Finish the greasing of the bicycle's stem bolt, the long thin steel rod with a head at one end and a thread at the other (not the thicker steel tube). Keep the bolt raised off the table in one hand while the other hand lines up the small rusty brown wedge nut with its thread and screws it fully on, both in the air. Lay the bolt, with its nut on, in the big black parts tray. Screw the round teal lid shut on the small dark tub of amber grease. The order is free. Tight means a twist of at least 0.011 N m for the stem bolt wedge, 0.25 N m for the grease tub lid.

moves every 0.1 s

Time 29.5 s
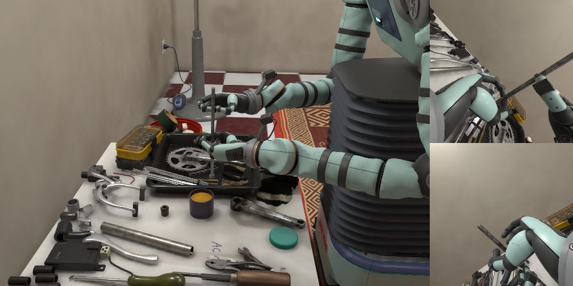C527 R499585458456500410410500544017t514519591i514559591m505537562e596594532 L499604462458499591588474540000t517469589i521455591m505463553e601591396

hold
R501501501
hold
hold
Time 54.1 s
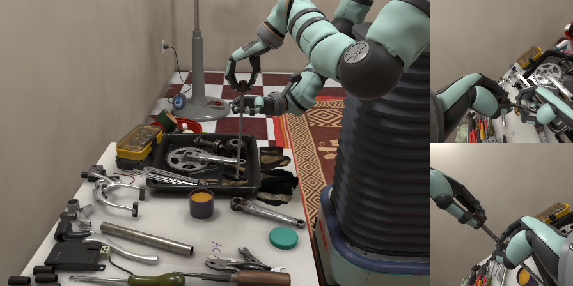C527 R516590466456500410410500544000t515530590i516544591m505538553e596560546 L518574468500600498599500485013t514474604i518448605m503449605e561543396

L502501499501554498500
L501501499501554499500
L501501499501554499500
L501501499501554498500
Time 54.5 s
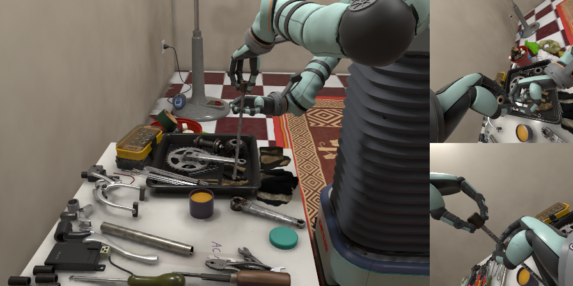C527 R516590466456500410410500544000t514530590i516544591m505538553e596560546 L519574468500600498556498417013t514474604i518448605m503449604e554525380

L500501499501553498500
Rt503509495i502492496 L499500499501553499500
L499500499501553499500
L499500500501554499500
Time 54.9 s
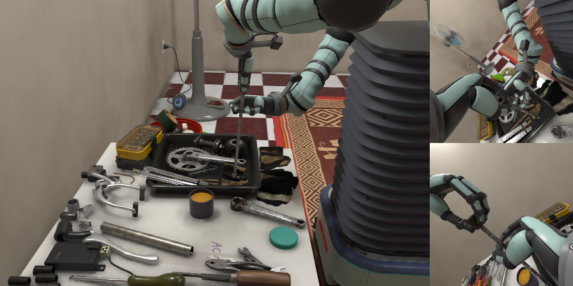C527 R516590466456500410410500544000t515530590i516545592m505538553e596560546 L518574467500600498480498402013t514474604i518448605m503449604e546514383

L500500501501554499500
L500500501501554499500
L500500501500554499500
L500500501500554500500
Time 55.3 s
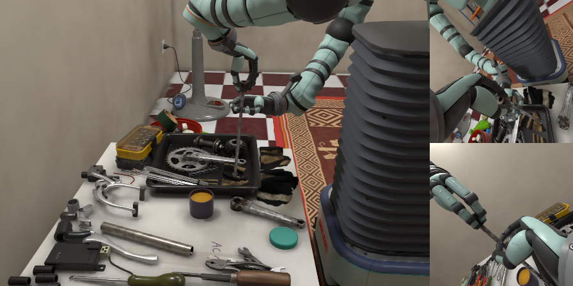C527 R516590466456500410410500544000t515530589i516545592m505538553e596560546 L518574467500600500415500448013t514474604i518448605m503449604e538514399

L500500501500554500500
L501500501499554500500
L501501501499554500500
L500501501499554500500e496490537
